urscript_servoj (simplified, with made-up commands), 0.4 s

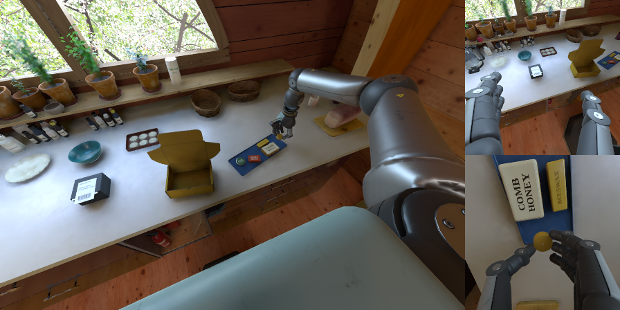R joints 91 52 -110 65 -71 5 95, 598 -496 65, 6 -6 -100, 99 15 5, 24, tips 0 -20 145, 23 20 146, 0 22 147, -23 19 146. L joints 113 146 -53 137 -76 44 170, 241 470 428, 82 -24 -52, -33 -94 -9, 126, tips 0 76 145, 23 -74 147, 0 -74 147, -23 -74 147. Torso joints 718. Base. Head -21 51. Camera 123 -28 661, 58 -23 -78, -36 -93 0
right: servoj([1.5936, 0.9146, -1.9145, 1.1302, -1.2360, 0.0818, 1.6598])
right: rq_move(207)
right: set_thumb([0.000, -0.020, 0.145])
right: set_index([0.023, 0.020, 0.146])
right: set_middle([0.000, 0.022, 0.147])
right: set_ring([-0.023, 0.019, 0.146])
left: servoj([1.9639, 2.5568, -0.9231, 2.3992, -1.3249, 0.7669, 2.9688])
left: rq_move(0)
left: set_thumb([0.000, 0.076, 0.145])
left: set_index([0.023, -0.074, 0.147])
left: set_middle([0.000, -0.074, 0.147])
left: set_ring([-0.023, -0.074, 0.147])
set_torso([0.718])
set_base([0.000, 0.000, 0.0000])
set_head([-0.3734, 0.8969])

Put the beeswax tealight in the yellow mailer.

right: servoj([1.6851, 1.0568, -1.9139, 1.5828, -1.2103, -0.1415, 1.7238])
right: rq_move(238)
right: set_thumb([0.000, -0.015, 0.144])
right: set_index([0.023, 0.018, 0.146])
right: set_middle([0.000, 0.017, 0.146])
right: set_ring([-0.023, 0.018, 0.146])
left: servoj([1.9591, 2.5501, -0.9152, 2.3960, -1.3251, 0.7692, 2.9757])
set_torso([0.715])
set_base([0.000, 0.000, -0.0002])
